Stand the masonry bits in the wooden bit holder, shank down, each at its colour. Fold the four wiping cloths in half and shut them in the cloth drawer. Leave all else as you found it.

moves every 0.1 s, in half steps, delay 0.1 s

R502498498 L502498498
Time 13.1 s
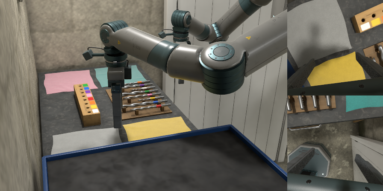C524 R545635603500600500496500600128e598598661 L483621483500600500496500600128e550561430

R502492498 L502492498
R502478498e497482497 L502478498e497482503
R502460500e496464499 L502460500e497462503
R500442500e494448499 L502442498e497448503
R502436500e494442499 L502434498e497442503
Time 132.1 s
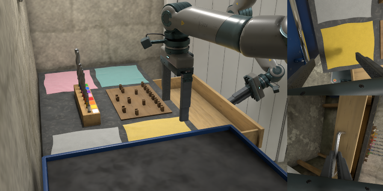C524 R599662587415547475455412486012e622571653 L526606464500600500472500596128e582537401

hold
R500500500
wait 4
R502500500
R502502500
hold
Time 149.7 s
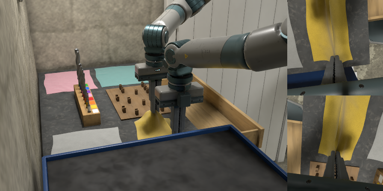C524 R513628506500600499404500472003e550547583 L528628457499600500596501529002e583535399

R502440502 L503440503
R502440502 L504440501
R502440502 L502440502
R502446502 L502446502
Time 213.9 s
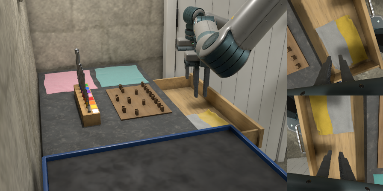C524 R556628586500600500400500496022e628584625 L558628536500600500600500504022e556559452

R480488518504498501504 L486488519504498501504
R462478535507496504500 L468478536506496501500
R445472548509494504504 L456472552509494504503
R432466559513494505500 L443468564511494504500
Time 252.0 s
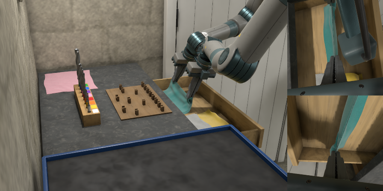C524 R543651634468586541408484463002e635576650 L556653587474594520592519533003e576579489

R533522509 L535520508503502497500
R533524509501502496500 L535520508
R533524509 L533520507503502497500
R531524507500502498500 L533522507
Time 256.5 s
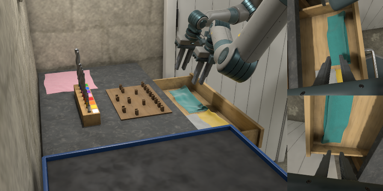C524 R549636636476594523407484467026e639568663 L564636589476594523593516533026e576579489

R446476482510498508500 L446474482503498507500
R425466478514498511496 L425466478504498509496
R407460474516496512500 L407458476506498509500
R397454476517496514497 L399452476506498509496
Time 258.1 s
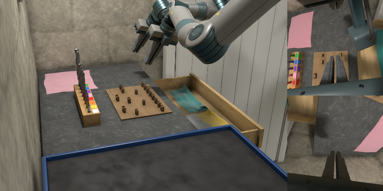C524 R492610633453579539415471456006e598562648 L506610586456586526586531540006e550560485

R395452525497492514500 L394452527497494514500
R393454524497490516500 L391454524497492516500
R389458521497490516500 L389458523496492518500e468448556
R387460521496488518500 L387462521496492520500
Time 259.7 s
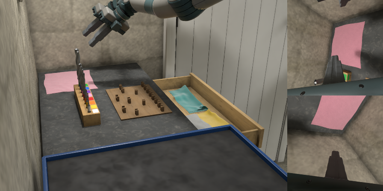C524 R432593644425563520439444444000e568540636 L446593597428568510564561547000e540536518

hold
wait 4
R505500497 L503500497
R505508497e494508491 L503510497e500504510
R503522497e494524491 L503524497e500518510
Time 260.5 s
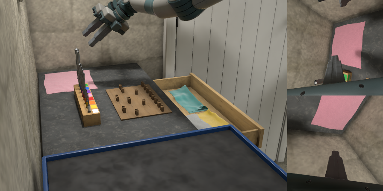C524 R433593644425563520439444444000e569541636 L446594597428568510564561547000e540536518

R503540497e492540490 L503540497e500536510
R503556497e492550488 L503556497e504550511
R503566497e491552486 L503566497e505556513
R503564497e492552488 L503564497e505556513
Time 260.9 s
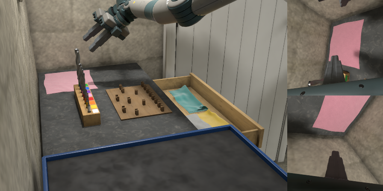C524 R433600644425563520439444444000e569546635 L446600597428568510564561547000e540541518

R503558497e492552490 L503558497e504554511
R503554497e491552492 L502554498e502552511
R503552497e493554492 L502552498e502554511
R503554497e491554492 L502556498e502554511
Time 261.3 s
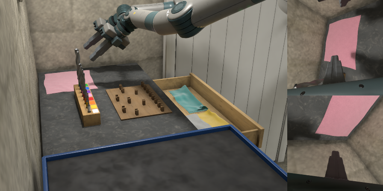C524 R433611643425563520439444444000e568558635 L446612597428568510564561547000e541552518

R502554498e493554492 L503554497e502556509
R502554498e493554492 L503554497e502554509
R504556499e493554492 L503554497e502556509
R505554497e493554492 L503554497e502554509
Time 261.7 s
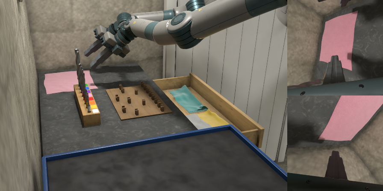C524 R432619644425563520439444444000e568565635 L446620597428568510564561547000e541559518

R505552497e493552492 L503554497e502554509
R503544497e493550494 L503546497e500550508
R503534497e495542497 L503534497e499542506
Re493526496 Le499524506
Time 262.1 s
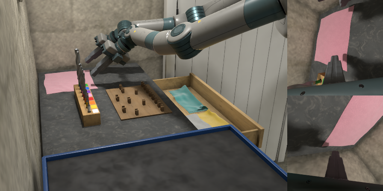C524 R433628643425563520439444444000e568574635 L446628597428568510564561547000e541568518

hold
hold
hold
R502498498
hold
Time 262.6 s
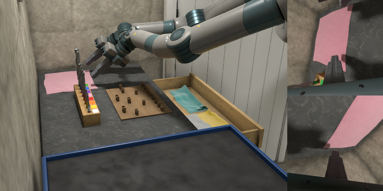C524 R433630643425563520439444444000e569577635 L446630597428568510564561547000e540572518

hold
R503498497 L500500498
R501500496 L500502498
R499506496 L498506498
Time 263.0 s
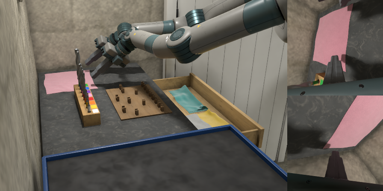C524 R433630644425563520439444444000e568577635 L446630597428568510564561547000e540572518

R495510495 L497510495
R495514495500500502500 L495516495500500502500
R495516495 L495518495
R495518497 L495520495
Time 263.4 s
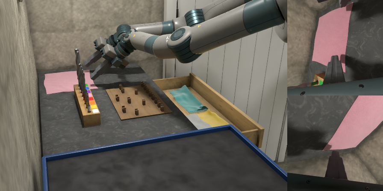C524 R431632643424562520439444444000e567577633 L445633596427568510563561547000e541572519

R495518495 L495518495
R495518495 L495518495
R497518495 L495518495
R499516496 L497516495
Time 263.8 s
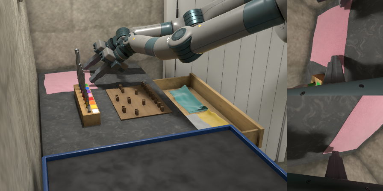C524 R430635643424562520439444444000e566576630 L444636596427568510563561547000e542572521

R501512496 L499514496
R501508496 L500510498
R503506497 L501506496
hold
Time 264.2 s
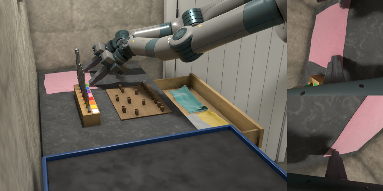C524 R429638642424562520439444444000e564575628 L443638596427568510563562547000e543572523

hold
L503502497
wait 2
R510502500500500498500 L509504498500500498500
R518502502501502496500 L515504499501500496500
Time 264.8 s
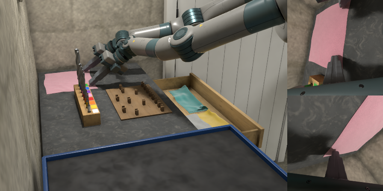C524 R429638642424562520439443444000e563575627 L444638596427567510563562547000e543572523

R530504504502504492500 L528504502502502492500
R541504507502506490500 L540504504503504488500
R551504509503508486500 L550504507505506485500
R555504510505510487500 L555504510506508483500
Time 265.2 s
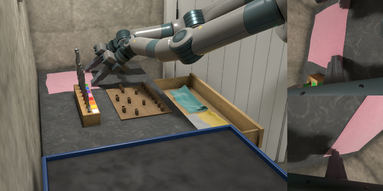C524 R432638643426564522437446445000e566577630 L447638596429569511565559547000e543574521

R557504512505510485500 L556506508506508483500
R557504510505510485500 L555506510504506482500
R555504512503508484500 L553504509503506484500
R551504511503508486500 L549504508503506484500
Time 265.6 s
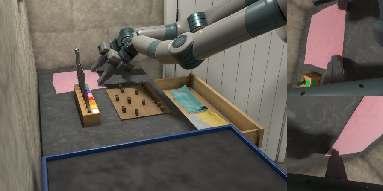C524 R440638645432568527431452447000e570581634 L454639598435574516572553546000e542576516

R541504509503506488500 L541504507
R531504507502506492500 L532504505502504490500
R520504504501504494500
L513504499
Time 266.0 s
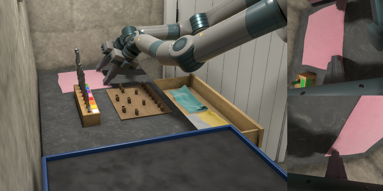C524 R446638646436571530427456448000e573582637 L460639600439577518575548545000e542578513

hold
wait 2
R514504503501502496500 L513504499501500496500e496496499
R522504505501504494500 L522504501502502492500
R535506508502506490500 L536506504503504488500
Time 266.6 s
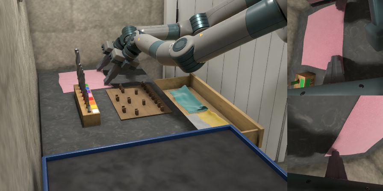C524 R447638646437571530426456449000e574582638 L461639600440578519576548544000e542578513

R547506510503508486500 L547506508503506486500
R557506512503510484500 L557506510503508484500
R563506513506510483500 L563506511504508482500
R565506514506510483500 L565506512506508481500
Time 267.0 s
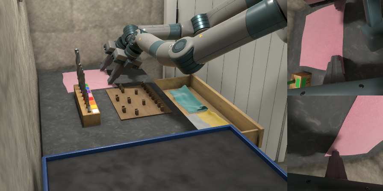C524 R452638647441574533422461451000e575584640 L466639601445581521579543543000e541579510

R565506514506510483500 L563506511506508481500
R563506513504512482500 L561506511504508480500
R559506513504510482500 L557506510504508482500
R547506510503508486500 L549506508503506484500
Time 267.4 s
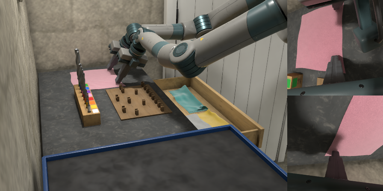C524 R461639649449577538417468454000e578585643 L475639603453584526584535541000e542581508

R537506508503506488500 L536506506
L524504503502502492500
hold
L510504500
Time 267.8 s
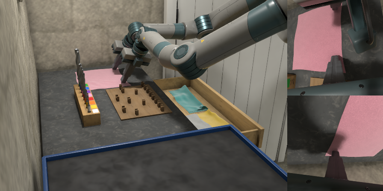C524 R466639650455579541414473456000e580585644 L480639604458586528587529539000e543582507

hold
R508504502500502498500
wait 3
R514504503501502496500 L512504501501502496500
R522506505501504494500 L522506503501504494500
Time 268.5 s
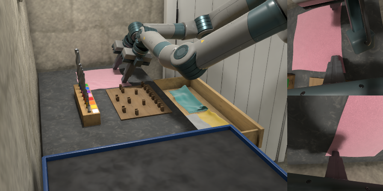C524 R467639650455579541414474457000e580585644 L481639604459587528587528539000e543582507

R535506508502506490500 L536506506502504490500
R547506510503508486500 L547506508503506486500
R559506513503510484500 L557506510504506482500
R563506513504510482500 L561506511504508482500
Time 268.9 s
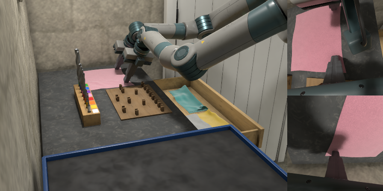C524 R471639651460581543411478459000e581586645 L485639605463588530589524538000e543584506

R565506514506510483500 L565506512504508480500
R565506514506512483500 L565506512504508480500
R563506513506512483500 L563506511504508480500
R559506513503510484500 L557506510504508482500
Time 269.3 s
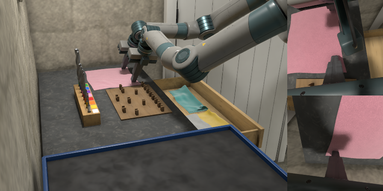C524 R479639653467582547408485463000e582587647 L493640607472590533592516535000e544585506

R549506510503508486500 L547506508503506486500
R537506508503506488500 L536506506502504490500
R525506505 L526506503
L516506501501502496500
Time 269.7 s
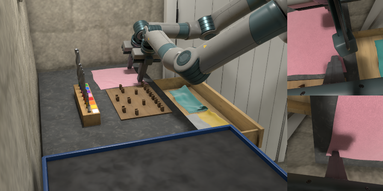C524 R486639655475583550406491467000e584587648 L500640608479591536594509532000e545586505

hold
hold
hold
R506494501498502498500 L507494497
R502482498497502497510 L503484497498502498510e489486502
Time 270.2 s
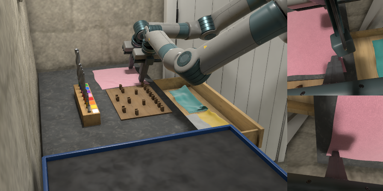C524 R487639655476583550406493467000e584587648 L501640609480591537594508532000e545587505

R489468496493502494500 L491468494497502495500e480472506
R470454489487502493522 L474454488493502494515
R449460481478502489500 L456460478490502492500
R436476476472502486515 L440472473486502489515
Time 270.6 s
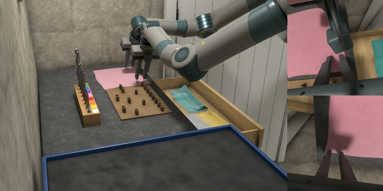C524 R484634654480587545405495469025e579583646 L498635608483593534595506530025e542582506

R428494474469502483500 L433492469484502486500
R428506472469502483508 L433504471484502486507
R438514474472502486500 L442516473486502489500
R452522477478502489500 L454524478489502494500
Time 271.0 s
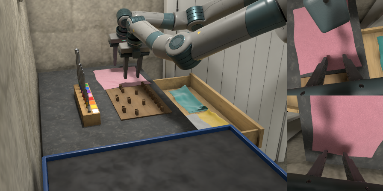C524 R473634651489594532404499471048e568574639 L489634604490596527596502529047e539575511

R469524483485502495500 L471526484493500496500
R484522490 L482522488496500499500
R495514495 L493514494
hold
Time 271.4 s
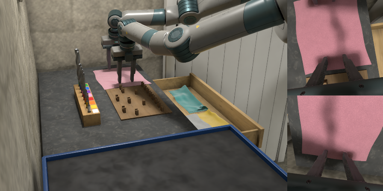C524 R467638649493597523404500472048e558563629 L483639601493597523596500529047e538570516

R505500497500500500500
R505498497
hold
hold
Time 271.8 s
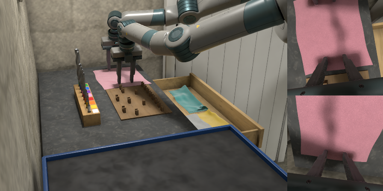C524 R467639649493597523404500472048e557562627 L483639601493597523596500529047e539570517

hold
R504498499 L503500497
R506502499 L503504497
L503506497500500498500
R508502500500498500500 L502508498
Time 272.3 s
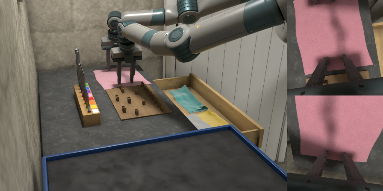C524 R467640649493597523404500472048e557562627 L483640601493597523596501529047e539570517

R508502500
hold
R504502499
hold
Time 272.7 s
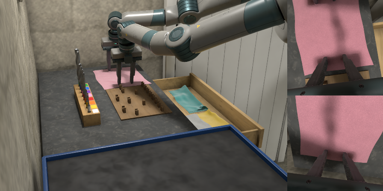C524 R467640649493597523404500471047e557563627 L483640601493597523596500529047e539570517

R504504499 L502504498
hold
hold
hold
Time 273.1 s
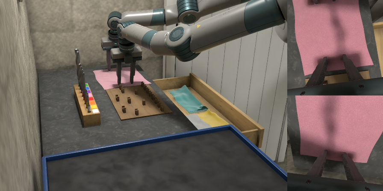C524 R467640649493597523404500471048e556562626 L483640601493597523596500529047e539570518

L502506500
R506504499
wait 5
R506506499 L502504498
hold
R506506499500500500492 L502506500500500500492
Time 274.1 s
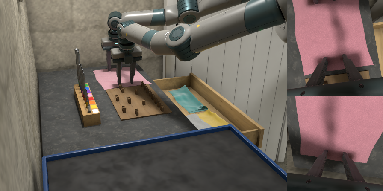C524 R467640649493597523404500471047e557562626 L483640601493597523596500529047e539570518

hold
hold
hold
R504506499500500500492 L502504498502500500492
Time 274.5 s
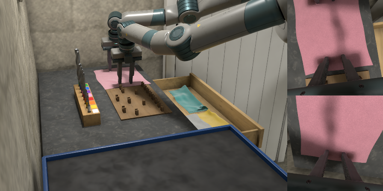C524 R467640649493597523404500471040e557562626 L483640601493597523596500529040e539570518

hold
R504506499500500500492 L502506498502500500493
hold
R504506499500500502492 L502506498500500500491
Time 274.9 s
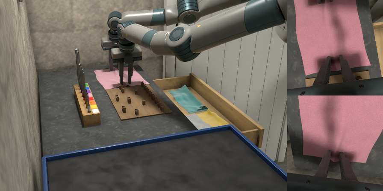C524 R467640649493597523404500471027e556562626 L483640601493597523596500529027e539570518

hold
R504506499500502500492 L502508498500500500493
hold
R502506498500500500494 L500506498500500500494
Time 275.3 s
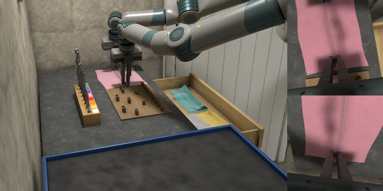C524 R468640649493597523404500471013e557562627 L483640601493597523596500528012e539570518

R504506499500500502494 L500506498500500500494
R506506499500500502495 L502508498
hold
hold
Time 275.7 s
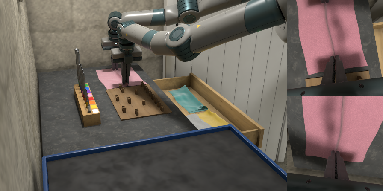C524 R467640649492597523404499471002e557562627 L483640601493597523596500528004e539570518

L502506498
hold
R506508499
L502508498
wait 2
L502506498
hold
R506506499 L502508498
hold
R506508499
hold
L502506498
hold
L502508498
R506506499
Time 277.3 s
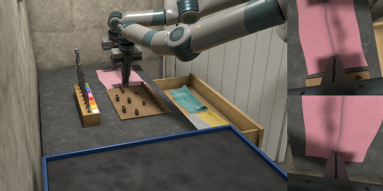C524 R467640649492597523404499471002e557562627 L483640601493597523596500528004e539570518

hold
hold
R506508499
L502506498
hold
hold
L502508498
hold
R506506499
hold
R506508499
hold
L502506498
hold
L502508498
R506506499
hold
hold
R506508499
L502506498
hold
L502508498
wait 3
R506506499
hold
R506508499
L502506498
hold
hold
L502508498
hold
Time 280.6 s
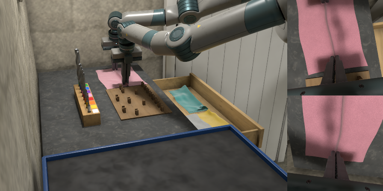C524 R467640649492597523404499471002e557562627 L483640601493597523596500528004e539570518

hold
R506504499 L502504498
R506500499 L502500498
R506496499 L502496498
R506492499 L502492498
L502492498500500500495
hold
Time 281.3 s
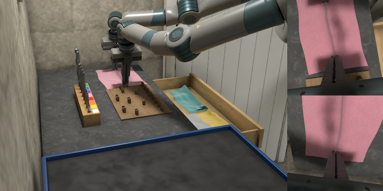C524 R467640649493597523404499471002e558563628 L483640602493597523596500528003e539570517

hold
R505494497
hold
hold
hold
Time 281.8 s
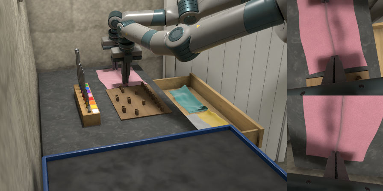C524 R467639649492597523404499471002e558563628 L483640602493597523596500528002e539570517

hold
hold
hold
R507496497
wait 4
